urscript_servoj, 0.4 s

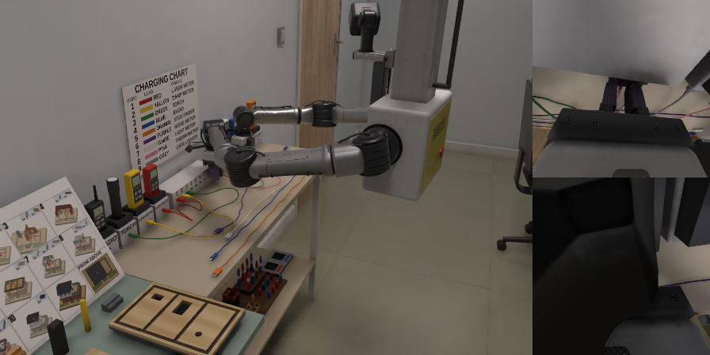R joints 78 9 -76 58 70 -90 40, 666 -44 38, 8 1 -100, 12 -99 0, 11. L joints 78 23 -76 68 76 -94 51, 647 150 43, 0 0 -100, 13 -99 0, 15. Torso joints 192. Base. Camera -366 1472 768, 47 -78 -41, -86 -52 0
servoj([1.3585, 0.1584, -1.3261, 1.0134, 1.2291, -1.5692, 0.6954]) # right
rq_move(226) # right
servoj([1.3551, 0.3989, -1.3311, 1.1892, 1.3327, -1.6372, 0.8868]) # left
rq_move(215) # left
set_torso([0.192])
set_base([0.000, 0.000, 0.0000])

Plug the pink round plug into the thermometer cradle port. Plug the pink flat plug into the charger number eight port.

servoj([1.3837, 0.0946, -1.3208, 0.8618, 1.2191, -1.5388, 0.6157]) # right
rq_move(255) # right
servoj([1.3741, 0.3564, -1.3280, 1.0746, 1.3201, -1.6194, 0.8157]) # left
rq_move(255) # left
set_base([0.000, 0.000, -0.0005])
